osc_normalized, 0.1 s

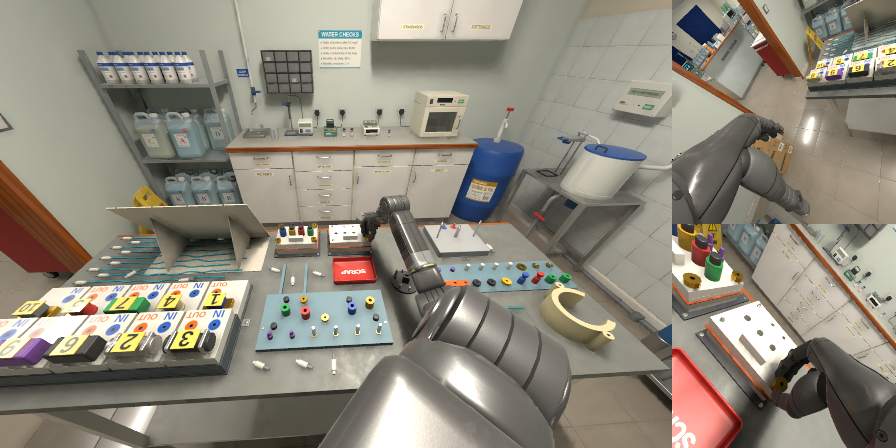R 391 -636 76, 0 0 -100, 89 -46 0, 16, tips 15 31 124, 23 62 125, 6 63 125, -10 40 64, -21 39 58. L 259 522 486, 0 0 -100, -100 0 0, 96, tips 15 12 123, 21 -106 124, 4 -106 125, -13 -107 122, -28 -104 102. Base. Head -48 38. Camera 46 -65 639, 53 -59 -61, -75 -67 0

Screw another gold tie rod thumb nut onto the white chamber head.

[0.000, 0.000, 0.000, -0.002, -0.001, -0.297, 0.99, 0.000, 0.006, -0.001, 0.000, 0.000, 0.000, 0.000, 0.000, 0.000, 0.001, 0.000, -0.009, 0.000, 0.000, 0.000, 0.001, 0.002, -0.001, 0.000, 0.000, 0.000, -1.00, 0.000, 0.000, 0.000, 0.000, 0.000, 0.000, 0.000, 0.000, 0.000, 0.000, 0.000, 0.000, 0.000, 0.000, 0.000, 0.000, 0.000, 0.000, 0.000, 0.000]
